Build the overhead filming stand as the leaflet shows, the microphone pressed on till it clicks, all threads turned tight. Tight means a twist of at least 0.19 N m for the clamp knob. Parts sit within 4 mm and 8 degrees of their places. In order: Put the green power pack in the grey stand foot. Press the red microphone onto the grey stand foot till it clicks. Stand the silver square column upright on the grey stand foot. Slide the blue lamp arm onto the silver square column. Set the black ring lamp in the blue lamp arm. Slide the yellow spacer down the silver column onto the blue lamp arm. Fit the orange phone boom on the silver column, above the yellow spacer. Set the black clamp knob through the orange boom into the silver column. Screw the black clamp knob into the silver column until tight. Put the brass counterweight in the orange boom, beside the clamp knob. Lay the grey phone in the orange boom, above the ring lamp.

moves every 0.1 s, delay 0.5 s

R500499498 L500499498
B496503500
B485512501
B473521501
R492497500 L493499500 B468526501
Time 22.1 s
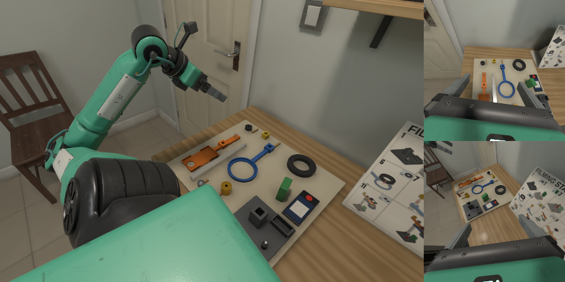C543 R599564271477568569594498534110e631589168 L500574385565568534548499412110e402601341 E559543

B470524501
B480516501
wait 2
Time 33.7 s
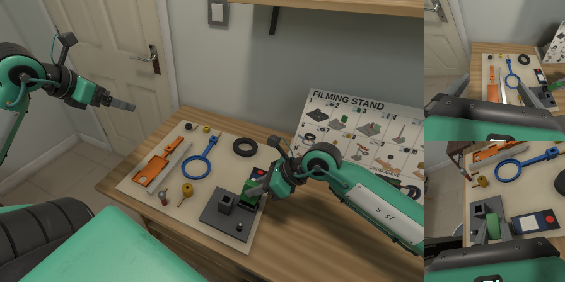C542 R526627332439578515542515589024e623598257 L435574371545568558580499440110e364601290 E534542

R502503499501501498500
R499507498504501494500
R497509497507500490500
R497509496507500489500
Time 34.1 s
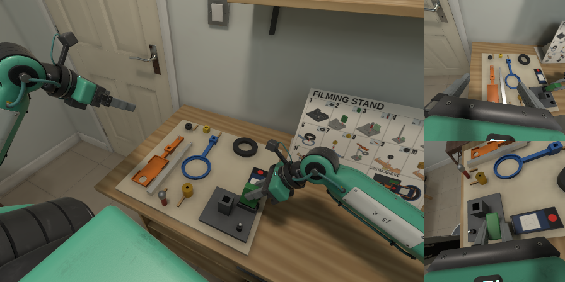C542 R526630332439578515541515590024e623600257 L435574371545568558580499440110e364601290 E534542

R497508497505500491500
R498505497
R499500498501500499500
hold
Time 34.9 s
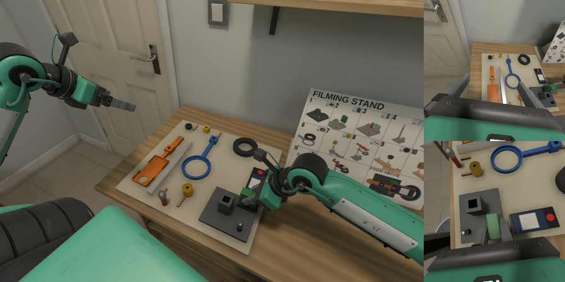C542 R525635331452584523543500590024e622598259 L435574371545568558580499440110e364601290 E534542

R500499499
R500498499
R503492498
R506484496
R508474494
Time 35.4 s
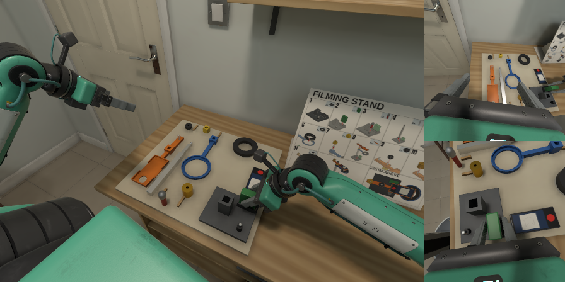C542 R525635331451584523542500591036e622598259 L435574371545568558580499440110e364601290 E534542

R506468493500501500514
R493468494501501501500
R477471495501502503500
R461479497502503504500
R451485499503503505500
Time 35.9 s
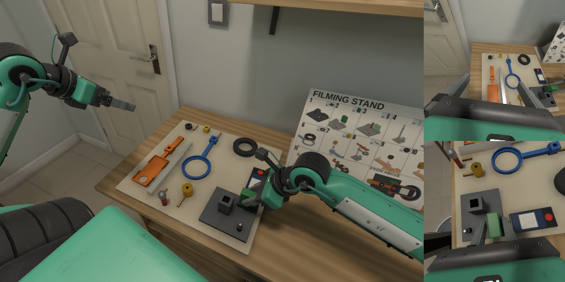C542 R526632330451584523542500591036e623596258 L435574371545568558580499440110e364601290 E534542

R445490499503503505500
R445494499503504505500
R445498499503504505500
R445503500503504505500
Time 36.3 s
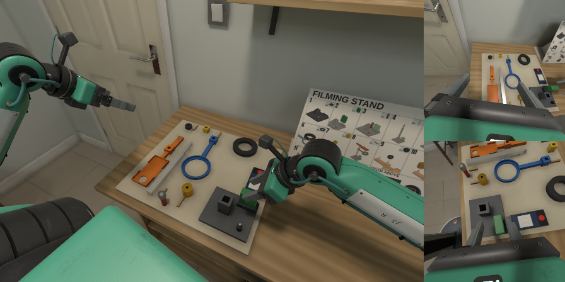C542 R523619328450583525544500590050e623591261 L435574371545568558580499440110e364601290 E534542

R446507500503503505500
R449510500503503505500
R456513500503503504500
R463515501503503503500
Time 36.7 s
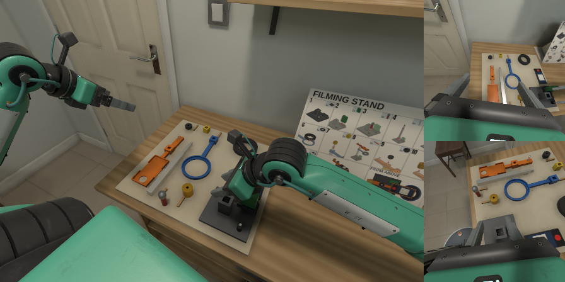C542 R501615328446579531549499587050e611593271 L435574371545568558580499440110e364601290 E534542

R473517502
R482518504
R489515504
R494511502500500501500
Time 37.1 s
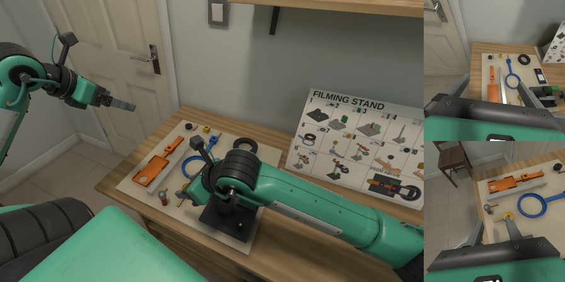C542 R478618329443573536553500585050e594599278 L435574371545568558580499440110e364601290 E534542

R498505500
hold
hold
hold
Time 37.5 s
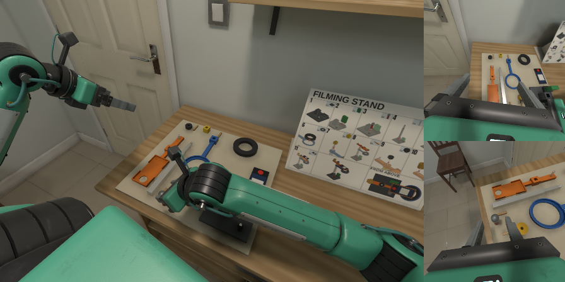C542 R466625330442571540555499583050e584605280 L435574371545568558580499440110e364601290 E534542

hold
hold
hold
R498504501
R496509503
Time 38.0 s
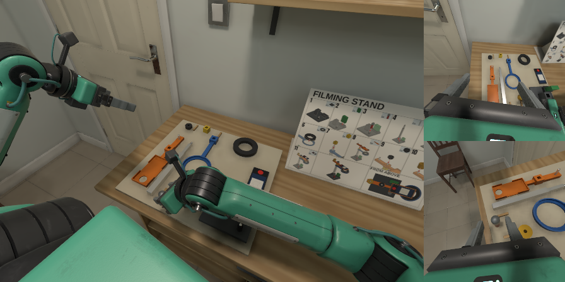C542 R464628331441571539555500583050e582607279 L435574371545568558580499440110e364601290 E534542

R494512504e493502501
R493513504501500500500e493503500
R493512504e493504500
R494510503e493504500
R496507503
R497505501
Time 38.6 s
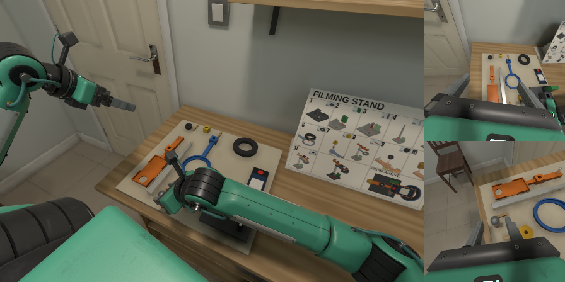C542 R463630332441571539555500583050e581607279 L435574371545568558580499440110e364601290 E534542

R498503500
hold
hold
R500499499500500501460
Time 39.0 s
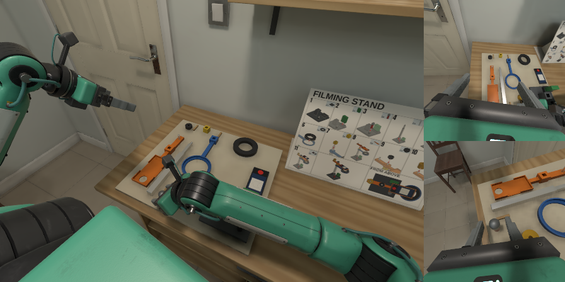C542 R460636334441570540555499583050e579609279 L435574371545568558580499440110e364601290 E534542

R500499499500500501460
R501499499500500500460
R501499498500500500477
R500498498
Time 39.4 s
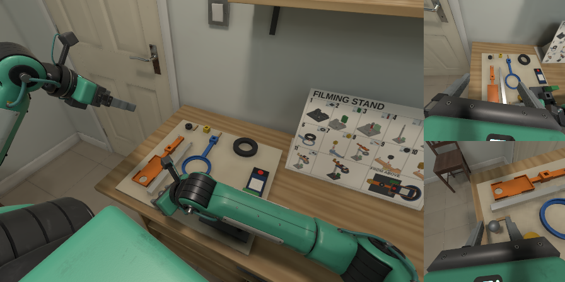C542 R459637335441570540555499583050e577609279 L435574371545568558580499440110e364601290 E534542

R500492498
R502484498500501500500
R510477496500503500500
R520475492500505500500
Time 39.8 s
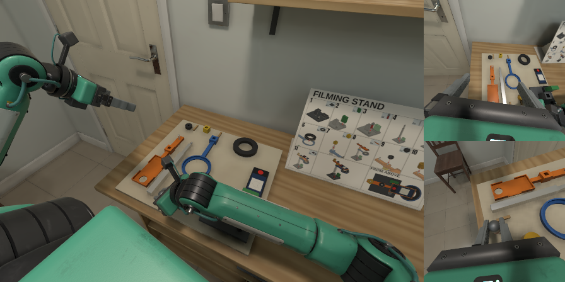C542 R459637335441570540555500583023e577610279 L435574371545568558580499440110e364601290 E534542

R533480487501508500500
R544487484500511500500
R549491482500513500500
R549491481500513499500
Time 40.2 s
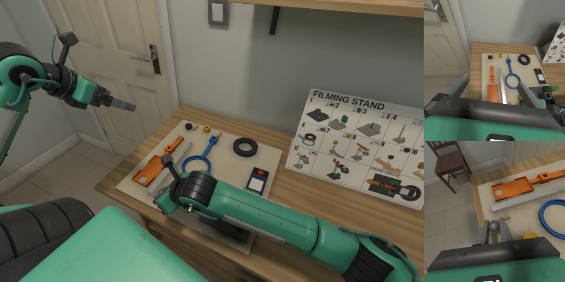C542 R459634334441570540556500583022e578609279 L435574371545568558580499440110e364601290 E534542

R550491481500513499500
R550492481500513500500e535501477
R550492481500513500500
R548492482500512500500
